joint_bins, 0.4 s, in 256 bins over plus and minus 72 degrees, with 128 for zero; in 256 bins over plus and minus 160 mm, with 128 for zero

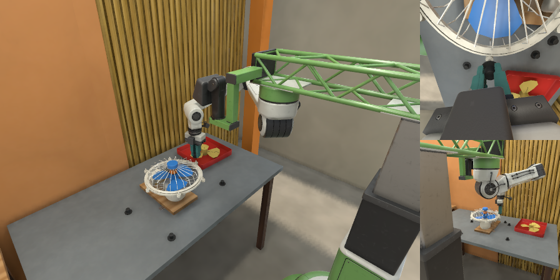R joints 43 104 -111 112 -85 66 140, 722 63 208, 0 0 -100, 96 27 0, 18. Torso joints 449. Base. Camera -92 765 873, 62 -62 -48, -71 -71 -1

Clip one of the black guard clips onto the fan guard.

126 124 124 126 123 125 130 0 128 128 128 128
